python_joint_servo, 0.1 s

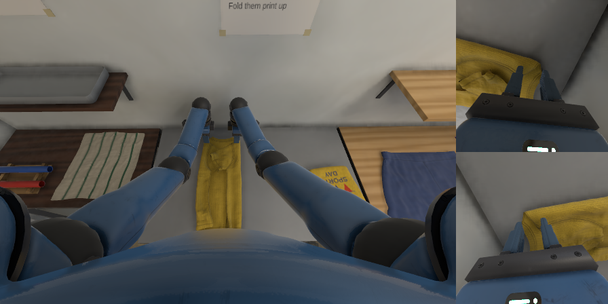R joints -17 41 47 0 -89 -72, 630 -45 52, -2 0 -100, -100 1 2, 36. L joints -11 37 54 0 -92 -80, 630 112 52, -2 0 -100, 100 0 -2, 37. Torso joints 672. Base. Head 0 60. Camera 97 0 821, 50 0 -87, 0 -100 0
right.servo_j([-0.299, 0.712, 0.820, 0.005, -1.555, -1.265])
right.gripper.move(0.036)
left.servo_j([-0.185, 0.642, 0.947, 0.002, -1.611, -1.388])
left.gripper.move(0.037)
torso.move(0.672)
base.move(0.000, 0.000, 0.000)
head.move(0.000, 1.047)

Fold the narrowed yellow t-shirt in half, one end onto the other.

right.servo_j([-0.296, 0.732, 0.749, 0.009, -1.518, -1.269])
left.servo_j([-0.185, 0.662, 0.877, 0.005, -1.579, -1.396])
